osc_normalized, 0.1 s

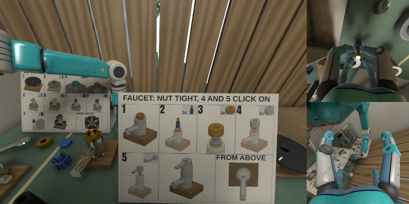R 322 -103 559, -23 87 -43, 93 33 18, 126, tips 0 -73 123, 72 0 123, 0 72 123, -72 0 123. L 507 300 68, -1 -1 -100, 99 -10 -1, 31, tips 0 22 123, 23 0 123, 0 -22 123, -23 0 123. Base. Camera 161 29 396, 80 28 -52, 33 -94 0

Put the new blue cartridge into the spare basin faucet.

[0.000, 0.000, 0.000, 0.000, 0.000, 0.000, -1.00, 0.000, 0.000, 0.000, 0.000, 0.000, 0.000, 0.000, 0.000, 0.000, 0.000, 0.000, 0.000, -0.002, -0.002, -0.006, 0.000, 0.000, 0.000, 0.49, 0.000, 0.000, 0.000, 0.000, 0.000, 0.000, 0.000, 0.000, 0.000, 0.000, 0.000, 0.000, 0.000, 0.000, 0.000]
